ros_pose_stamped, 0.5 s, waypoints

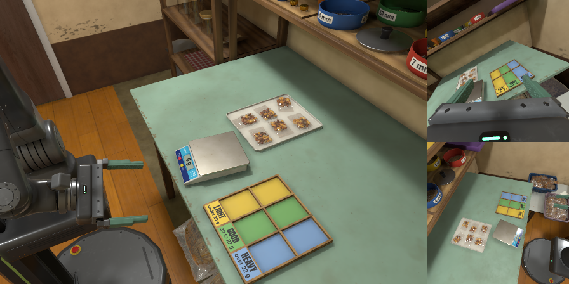R 271 -293 260, 94 -13 -30, -23 -92 -33, 110. Base. Camera 272 -745 781, 26 68 -68, 91 -40 -5
pose: {position: {x: 0.2713, y: -0.2929, z: 0.2602}, orientation: {x: -0.783, y: 0.194, z: -0.587, w: 0.066}}
gripper: {position: 0.1100}
base: {forward: 0.0000, left: 0.0000, turn_left: 0.000}

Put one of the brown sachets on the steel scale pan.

pose: {position: {x: 0.2692, y: -0.2958, z: 0.2599}, orientation: {x: -0.783, y: 0.195, z: -0.587, w: 0.067}}
base: {forward: 0.0179, left: 0.0230, turn_left: 0.004}
